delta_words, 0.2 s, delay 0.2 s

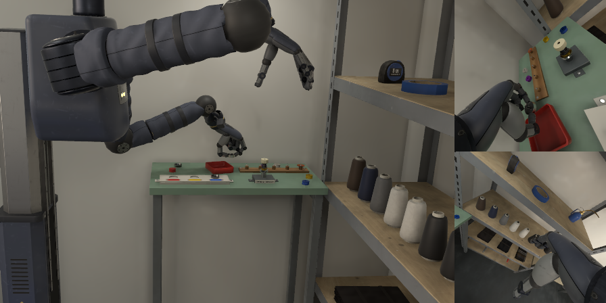R 141 132 1212, 0 100 0, 100 0 6, 96, tips 15 -12 123, 21 106 124, 4 106 125, -13 107 122, -28 104 102. L 30 462 1724, -5 99 16, -93 1 -38, 13, tips 17 -27 106, 17 -67 108, 6 -44 68, -10 -41 61, -21 -40 55. Base. Camera 511, 1 25 97, 100 -4 0

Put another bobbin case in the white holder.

R right 0 L left 66 near 71 tipnear 1 ccw 6 close 2t500499500i500503499m500500500r500500500l500500501 B500500500
